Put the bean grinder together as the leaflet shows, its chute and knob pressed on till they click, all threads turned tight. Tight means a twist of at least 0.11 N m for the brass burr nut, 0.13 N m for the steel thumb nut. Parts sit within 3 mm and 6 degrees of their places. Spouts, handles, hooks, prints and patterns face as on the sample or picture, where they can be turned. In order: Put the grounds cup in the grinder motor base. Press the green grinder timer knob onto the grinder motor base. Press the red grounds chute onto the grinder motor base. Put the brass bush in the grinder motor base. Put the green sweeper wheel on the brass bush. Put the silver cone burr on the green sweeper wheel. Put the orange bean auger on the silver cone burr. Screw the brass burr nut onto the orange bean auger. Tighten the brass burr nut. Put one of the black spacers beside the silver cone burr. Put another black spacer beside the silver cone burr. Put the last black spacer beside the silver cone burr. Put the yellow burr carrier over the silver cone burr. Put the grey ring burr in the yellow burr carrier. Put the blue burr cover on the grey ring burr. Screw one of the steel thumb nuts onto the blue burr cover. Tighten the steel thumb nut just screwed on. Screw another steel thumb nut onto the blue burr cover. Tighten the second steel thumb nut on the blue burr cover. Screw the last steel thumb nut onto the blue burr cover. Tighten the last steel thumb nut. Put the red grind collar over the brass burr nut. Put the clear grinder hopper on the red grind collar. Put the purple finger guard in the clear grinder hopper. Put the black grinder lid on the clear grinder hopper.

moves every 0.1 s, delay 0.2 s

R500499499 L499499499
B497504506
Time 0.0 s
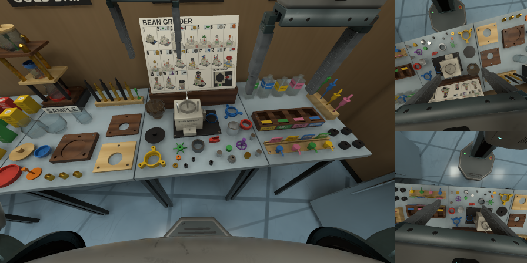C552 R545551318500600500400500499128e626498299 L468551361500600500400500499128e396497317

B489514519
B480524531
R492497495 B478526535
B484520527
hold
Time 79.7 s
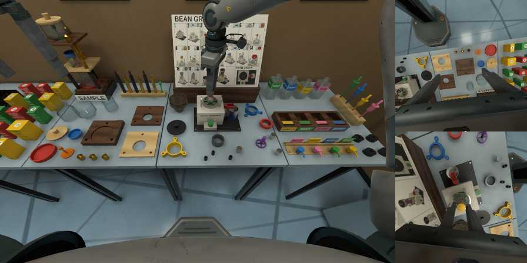C552 R514598380500600500456500410030e572496327 L396551336500600500400500499128e346517276

R502499499500468500500
R502500499500448500500
R501499499500434500500
R501500499500426500500e514521509
R501499499500422500500
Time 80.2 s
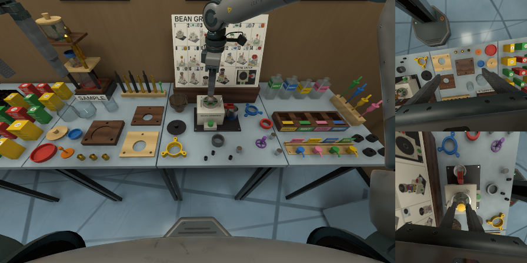C552 R514598380500600500491500400030e574498328 L396551336500600500400500499128e346517276

R501499499500421501500
R501499499500421500500
R501499499500421500500
R501499499500421500500
R501499499500421501500e508520506
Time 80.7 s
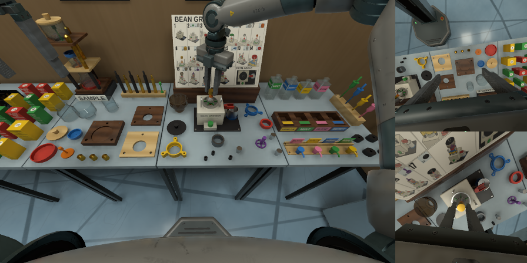C552 R514598380500600500583500445030e580507331 L396552336500600500400500499128e346517276

R501500499500420501500
R502499499500420500500
R501499499500420500500
R501499499500421500500e504517505
R501500499500421500500
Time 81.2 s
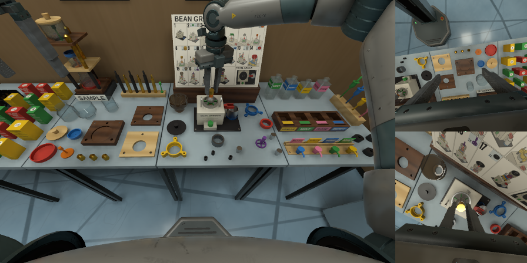C552 R514598380500600500587500550030e584514333 L396551336500600500400500499128e346517276

R501499499500422500500
R501500499500422500500
R501499499500423500500e501515504
R501499499500424500500
R501499499500424500500
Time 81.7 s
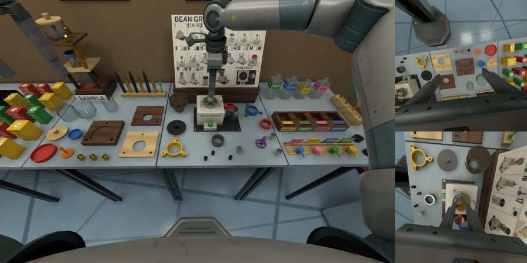C552 R514598380500600500496500600030e586521335 L396551336500600500400500499128e346517276

R501499498500424500500
R501500498500424500500e500511503
R501499499500425500500
R501499499500425500500
R501499499500425499500
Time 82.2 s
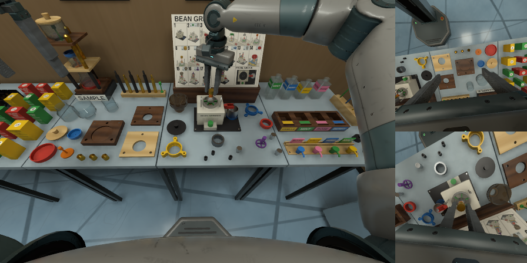C552 R514598380500600500411500545030e588526336 L396551336500600500400500499128e346517276

R501499499500427499500
R501499499500437500500
R501500499500452500488
R502499499500471500500
hold
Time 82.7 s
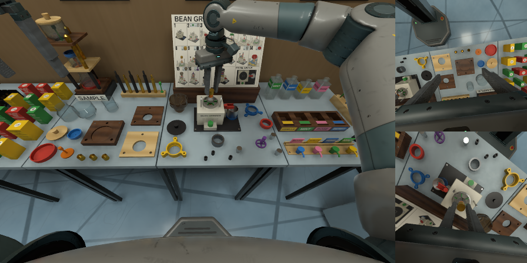C552 R514598380500600500413500451030e588530337 L396551336500600500400500499128e346517276

hold
R502499499500503500500e498497500
R502499499500521500493
R501499499500541500504
R501499499500558500500
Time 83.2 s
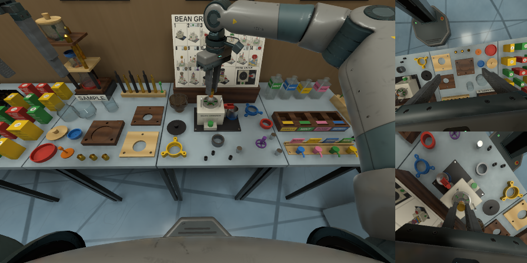C552 R514598380500600500419500441024e588530337 L396551336500600500400500499128e346517276

R501499499500568500500
R501499499500573500500e496491499
R501499499500575500500
R501499499500576500500
R501499499500575500500
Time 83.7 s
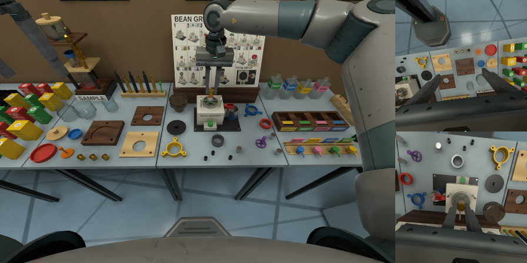C552 R514598380500600500403500526024e588527336 L396551336500600500400500499128e346517276

R501499499500575500500e496488498
R501499499500575500500
R501499499500577500500
R501499499501578500500
R501499499501579500500e495487497
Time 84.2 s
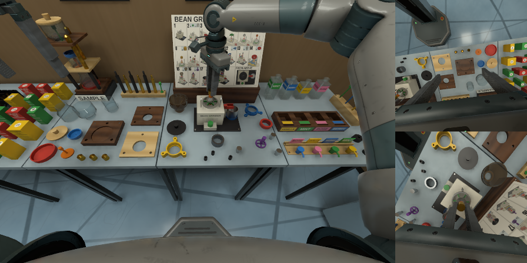C552 R514599380500600500464500593024e587523335 L396551336500600500400500499128e346517276

R501499499500579500500
R501499499500579500500
R501499500500579500500e491484497
R501499500500579500500
R501499500501579500500
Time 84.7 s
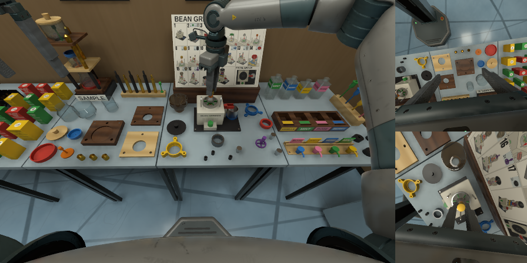C552 R514598380500600500574500567024e585517334 L396551336500600500400500499128e346517276

R501499500501580500500
R501499500500580500500
R501499500500580500500e487481495
R501499500500579500500
R501499500500579499500
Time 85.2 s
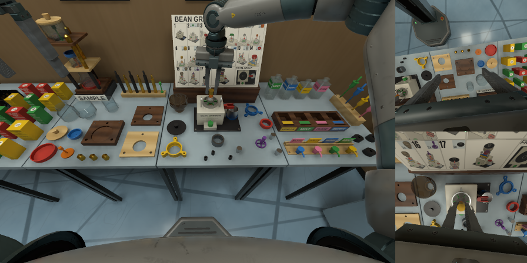C552 R514598380500600500597500474024e583511332 L396551336500600500400500499128e346517276

R501499500500579499500
R501499500500579499500
R501499500500579499500
R502499499500570499500
R502499499500556500500
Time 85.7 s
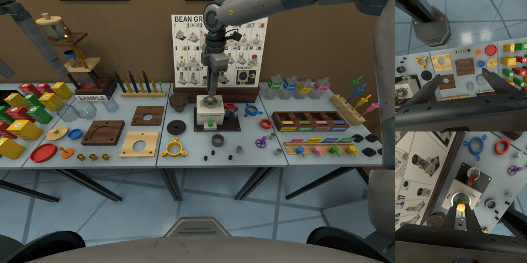C552 R514599380500600500510500401024e576501329 L396551336500600500400500499128e346517276

R502499499500537500500
R502499499500520500500
hold
hold
hold
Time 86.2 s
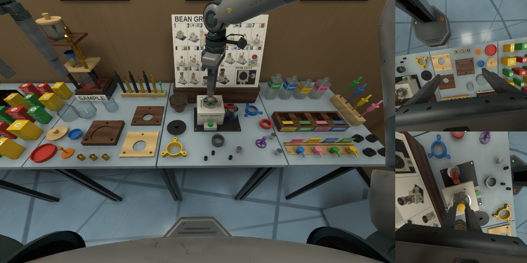C552 R514599380500600500459500409024e573497327 L396551336500600500400500499128e346517276

hold
R501499499500500500510
R501499499500500500507
hold
hold
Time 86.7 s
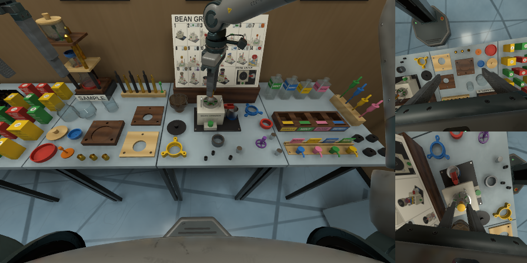C552 R514599380500600500458500409032e573497327 L396551336500600500400500499128e346516276

R501499499500494500500
R501499499500477500500
R501499499500457500500
R501499499500439500500
R502500499500429500500
R501499499500424500500e512521508
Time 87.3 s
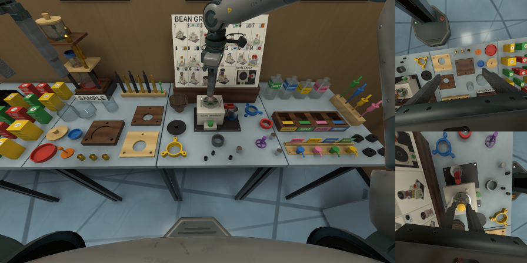C552 R514598380500600500477500403031e575499328 L396551336500600500400500499128e346517276

R501499499500422500500
R501499499500421500500
R501499499500420500500
R502499499500420501500
R501499499500421501500e509520506
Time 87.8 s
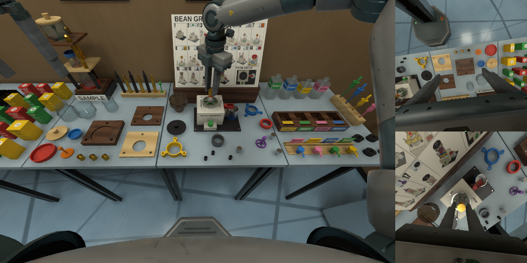C552 R514598380501600500572499430031e580506331 L396551336500600500400500499128e346517276

R501500499500421500500
R501499499500421500500
R501500499500421500500
R501499499500421500500e504517505
R501500499500421501500
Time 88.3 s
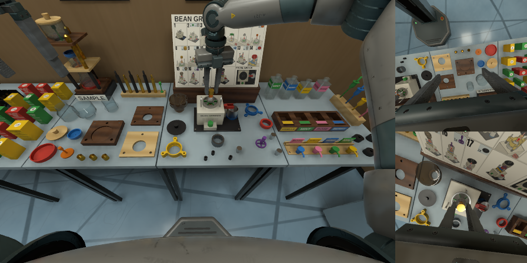C552 R514598380501600500590500543031e584516334 L396551336500600500400500499128e346517276

R501499499500421500500
R501499498500422500500
R501499499500423500500e501514504
R501499499500424500500
R501499499500424500500
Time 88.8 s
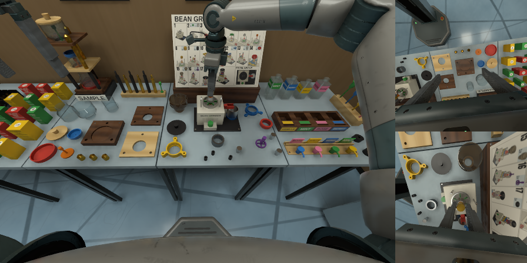C552 R514598380500600500514500599031e586521335 L396551336500600500400500499128e346517276

R501499498500424500500
R501500498500424500500e500512503
R501499499500424500500
R501499499500425500500
R502499499500425500500
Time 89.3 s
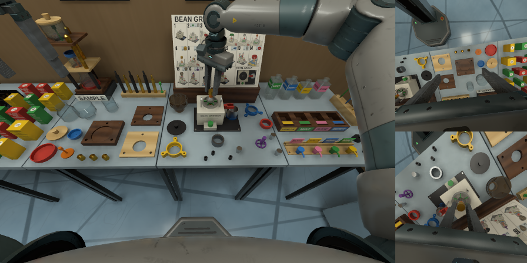C552 R514599380500600500415500552031e588527336 L396551336500600500400500499128e346517276

R502499499500425500500
R501499499500433500500e498507502
R501500499500445499488
R501499499500464499500
R501499499500480500500
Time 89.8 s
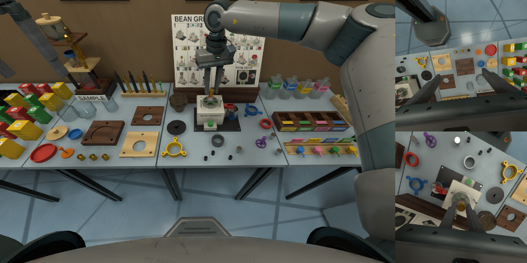C552 R514598380500600500407500463031e588530336 L396551336500600500400500499128e346517276

hold
R501499499500498500500
R501499499501514500493
R501499499501533500504
R501499499500553500500
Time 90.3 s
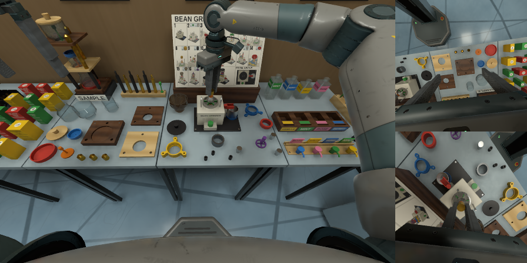C552 R514598380500600500423500436024e588530337 L396551336500600500400500499128e346517276

R501499499500565500500
R501499499500571500500e497492499
R501499499500574500500
R501499499500575500500
R501499499500576500500
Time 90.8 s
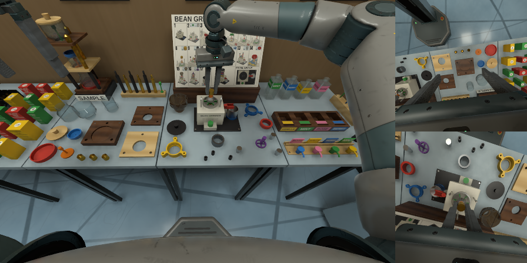C552 R514598380500600500400500497024e588529336 L396551336500600500400500499128e346517276

R501499499500576500500e495490499
R501499499500576500500
R501499499500575500500
R501499499500575500500e494487498
R501499499500576500500
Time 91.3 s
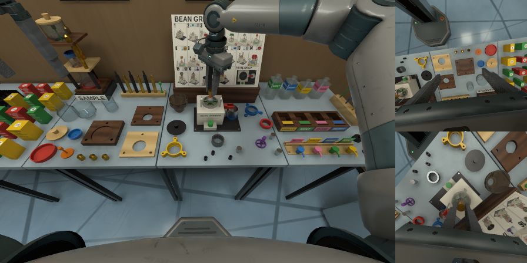C552 R514599380500600500456500590024e587524335 L396551336500600500400500499128e346517276

R501499499500577500500
R501499499500578500500
R501499499500579500500e493485497
R501499499500579500500
R501499500500579500500
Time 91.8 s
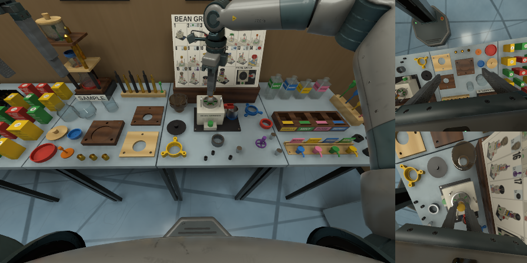C552 R514599380500600500557500582024e586518334 L396551336500600500400500499128e346517276

R501499500500579500500
R501499500500580500500
R501499500500580500500e488481495
R501499500500579500500
R501499500501579500500
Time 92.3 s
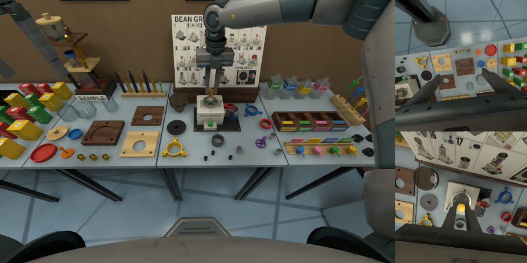C552 R514599380500600500599500486024e583511332 L396551336500600500400500499128e346517276

R501499500501579499500
R501499500500579499500
R501499499500580500500
R501499499500576500500
R501499499500563500500
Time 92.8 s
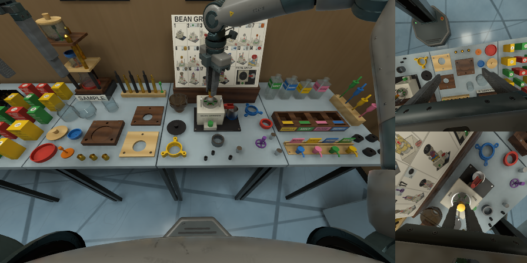C552 R514599380500600500543500410024e579504330 L396551336500600500400500499128e346517276

R501499499500547500500
R501499499500528500500
hold
hold
hold
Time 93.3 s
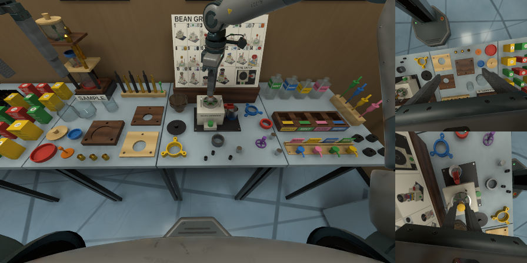C552 R514599380500600500463500407024e574498328 L396551336500600500400500499128e346517276

hold
R501499499500500500510
R501499499500500500507
hold
R501499499500486500500
